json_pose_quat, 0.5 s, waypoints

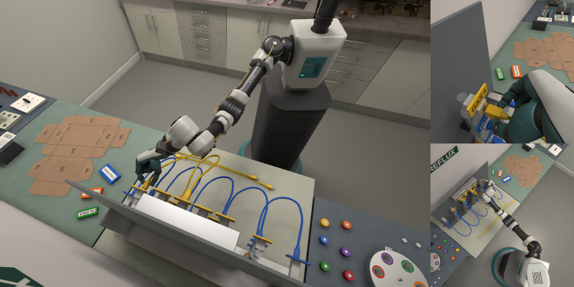R 609 -641 1091, 59 -15 -79, -24 -97 0, 8, tips 14 32 124, 15 64 126, 7 45 63, -10 43 56, -22 42 51. Base. Camera 862 -386 1679, -57 -5 -82, -4 100 -4
{"arm": {"position": [0.609, -0.641, 1.091], "rotation": [0.040, 0.939, -0.116, 0.321], "gripper": 0.008, "thumb": [0.014, 0.032, 0.124], "index": [0.015, 0.064, 0.126], "middle": [0.007, 0.045, 0.063], "ring": [-0.010, 0.043, 0.056], "little": [-0.022, 0.042, 0.051]}, "base": [0.000, 0.000, 0.000]}

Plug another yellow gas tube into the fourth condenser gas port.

{"arm": {"position": [0.592, -0.635, 1.089], "rotation": [0.024, 0.931, -0.061, 0.358], "gripper": 0.000, "thumb": [0.015, 0.038, 0.123], "index": [0.017, 0.053, 0.124], "middle": [0.006, 0.044, 0.075], "ring": [-0.010, 0.040, 0.066], "little": [-0.021, 0.039, 0.060]}}
